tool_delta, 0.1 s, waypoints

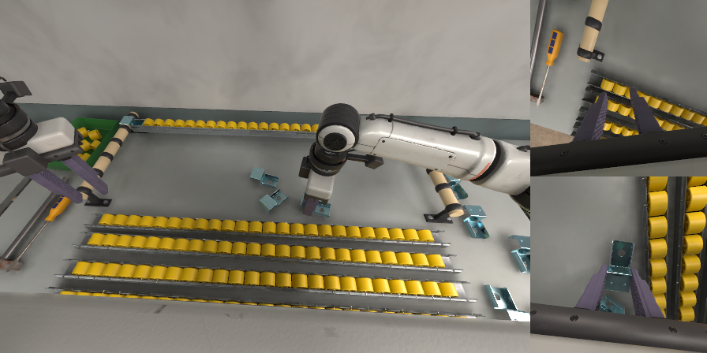R 119 488 263, 0 100 0, -31 0 -95, 40. L -383 387 236, 0 100 1, 89 0 45, 40. Base. Head 3 54. Camera 525, 0 81 58, 100 0 0

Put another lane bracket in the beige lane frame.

R501500513500500500490 L501500500 B500500500 E505499
